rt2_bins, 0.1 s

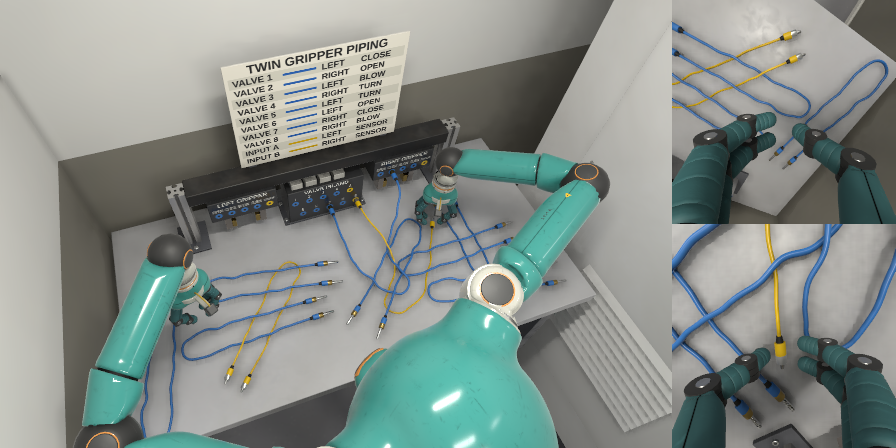R 348 -482 41, -1 1 -100, 83 55 0, 26, tips 0 -22 146, 12 21 146, -12 21 146. L 503 174 201, 0 0 -100, -1 100 0, 15, tips 0 17 146, 12 -16 146, -12 -15 147. Base. Camera 18 294 1128, 39 -43 -82, -72 -69 2

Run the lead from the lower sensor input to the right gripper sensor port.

0 128 128 128 128 128 128 204 128 129 129 128 127 128 128 127 128 128 128 128 128 128 128 224 128 128 128 128 128 128 128 128 128 128 128 128
